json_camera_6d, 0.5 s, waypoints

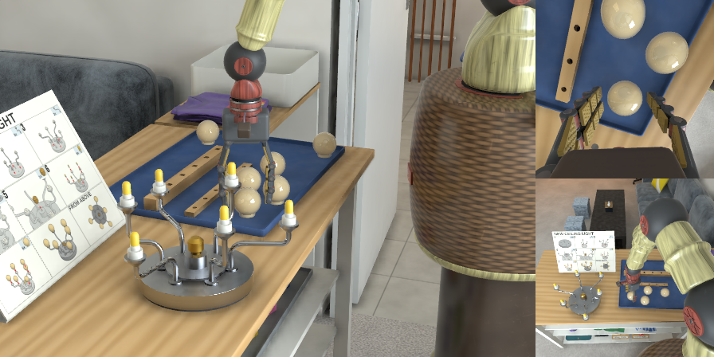R -43 33 1819, 0 93 36, 100 -1 2, 74. Base. Camera 1602, 0 -93 -36
{"arm": {"position": [-0.043, 0.033, 1.819], "rotation": [-0.027, -0.362, 0.932, 1.000, -0.014, 0.024], "gripper": 0.074}, "base": [0.000, 0.000, 0.000]}

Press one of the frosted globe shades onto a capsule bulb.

{"arm": {"position": [-0.041, 0.033, 1.820], "rotation": [-0.027, -0.362, 0.932, 1.000, -0.008, 0.025], "gripper": 0.045}, "base": [0.000, 0.000, 0.000]}
